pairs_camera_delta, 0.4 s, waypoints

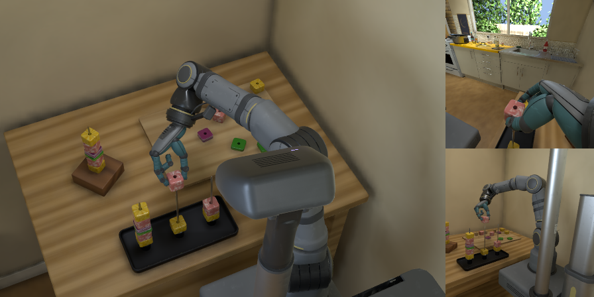R -104 63 1388, 25 94 25, -91 31 -27, 17, tips 13 18 105, 13 58 105, 5 38 53. Base. Camera 1368, 2 -62 -79

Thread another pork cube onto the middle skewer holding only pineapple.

position x=-1 y=+42 z=+56 grip=-15 thumb thumb_x=+1 thumb_y=+8 thumb_z=-1 index index_x=+1 index_y=-8 index_z=-2 middle middle_x=+0 middle_y=+0 middle_z=+1 | base forward=+0 left=+0 turn_left=+0.0
